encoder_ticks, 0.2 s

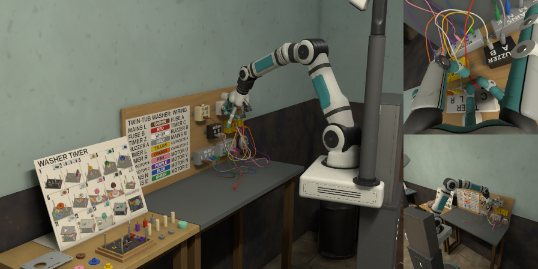R joints 31 23 89 -2 38 -24, 650 -352 262, 42 -27 -87, 90 -3 44, 19, tips 0 -17 133, 113 -37 129, 11 15 133, -11 14 133, -113 -37 129. Torso joints 644. Base. Camera -256 1889 721, 42 -88 -22, -90 -43 0
2395,2310,3066,2030,2479,1774,19,0,-17,133,113,-37,129,11,15,133,-11,14,133,-113,-37,129,644,0,0,2048

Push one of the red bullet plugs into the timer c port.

2393,2322,3043,2035,2492,1759,4,0,-17,132,113,-37,129,-7,11,122,7,14,124,-113,-37,129,644,0,0,2048
